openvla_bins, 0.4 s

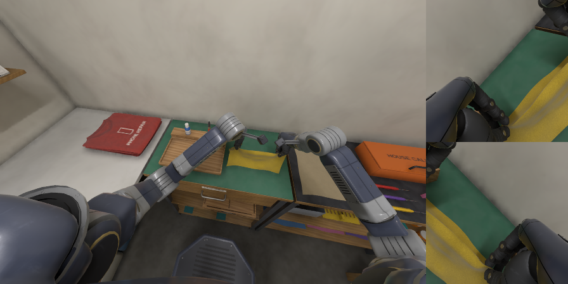R 288 41 620, 0 64 77, -2 -77 64, 0, tips 16 29 123, 23 42 123, 5 41 122, -10 43 56, -22 42 51. L 113 12 644, 0 63 77, -42 70 -57, 0, tips 17 -30 123, 23 -43 123, 5 -39 121, -10 -43 56, -22 -42 51. Base. Camera 607, 0 -64 -77

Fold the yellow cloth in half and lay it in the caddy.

82 94 113 132 129 127 0 128 128 128 128 128 128 128 128 128 128 128 128 128 128 128 82 94 113 132 130 124 0 128 128 128 128 128 128 128 128 128 128 128 128 128 128 128 128 128 128
